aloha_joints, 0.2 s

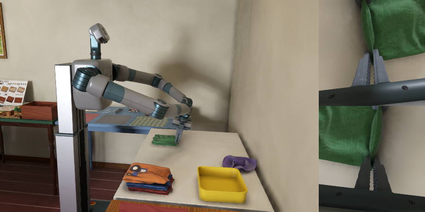R joints 67 -10 -88 57 -98 79 -24, 557 202 813, -22 15 -96, 98 0 -22, 7. L joints 73 50 -99 89 94 -72 -53, 557 326 813, -22 -16 -96, -98 0 22, 8. Torso joints 773. Base. Camera 625 -1589 1472, -11 97 -22, 99 11 2
[1.273, 0.876, -1.721, 1.554, 1.649, -1.261, -0.917, 0.06, 1.161, -0.170, -1.538, 0.989, -1.705, 1.377, -0.423, 0.06, 0.773, 0.000, 0.000, 0.000]

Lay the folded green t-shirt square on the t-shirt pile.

[1.317, 0.942, -1.703, 1.686, 1.613, -1.267, -0.845, 0.04, 1.207, -0.124, -1.538, 1.156, -1.730, 1.389, -0.302, 0.04, 0.773, 0.000, 0.000, 0.000]
